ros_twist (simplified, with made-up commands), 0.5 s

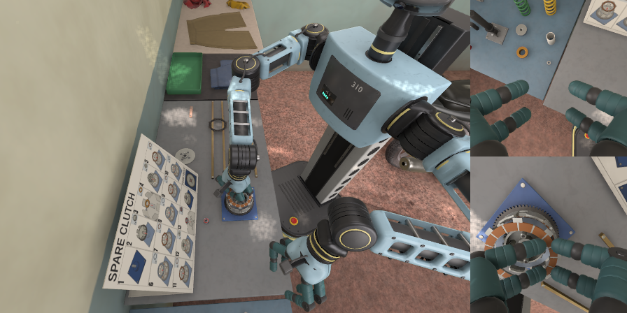R 495 45 771, 5 -10 -99, 40 -91 11, 4, tips 19 -10 109, 19 10 109, -19 10 109, -19 -10 109. L 512 349 894, 45 11 -89, 1 -99 -12, 41, tips 19 28 113, 19 -28 113, -19 -28 113, -19 28 113. Base. Camera 653 348 1450, -27 -52 -81, -91 42 4

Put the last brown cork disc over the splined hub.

right_twist: {linear: {x: -0.001, y: -0.002, z: -0.014}, angular: {x: 0.00, y: 0.00, z: 0.04}}
right_gripper: {position: 0.000}
right_thumb: {thumb_x: 0.000, thumb_y: 0.000, thumb_z: 0.000}
right_index: {index_x: 0.000, index_y: 0.000, index_z: 0.000}
right_middle: {middle_x: 0.000, middle_y: 0.000, middle_z: 0.000}
right_ring: {ring_x: 0.000, ring_y: 0.000, ring_z: 0.000}
left_twist: {linear: {x: 0.000, y: 0.000, z: 0.000}, angular: {x: 0.00, y: 0.00, z: 0.00}}
left_gripper: {position: 0.041}
left_thumb: {thumb_x: 0.000, thumb_y: 0.000, thumb_z: 0.000}
left_index: {index_x: 0.000, index_y: 0.000, index_z: 0.000}
left_middle: {middle_x: 0.000, middle_y: 0.000, middle_z: 0.000}
left_ring: {ring_x: 0.000, ring_y: 0.000, ring_z: 0.000}
cmd_vel: {linear: {x: 0.000, y: 0.000}, angular: {z: 0.000}}
